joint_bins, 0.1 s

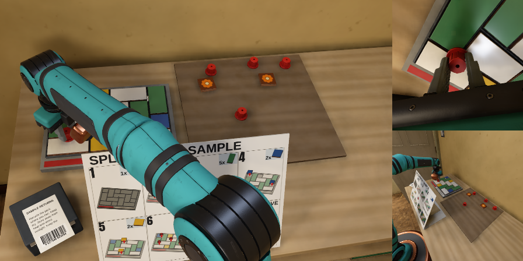R joints -25 18 88 0 73 166, 763 323 48, 0 0 -100, 63 -78 0, 25. Base. Camera 111 231 884, 54 -24 -81, -32 -95 6

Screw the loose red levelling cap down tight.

128 128 128 128 128 128 90 128 128 128
